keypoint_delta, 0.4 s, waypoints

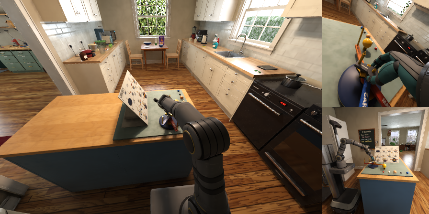R 63 506 558, -16 96 21, 76 -1 65, 28, tips 12 19 105, 20 60 105, 6 61 106. Base. Head -5 39. Camera 1478, 0 63 77, 100 0 0

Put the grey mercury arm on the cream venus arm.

R502483497492501493510501508t500494500i500506500m500506500 B500500500 E500500
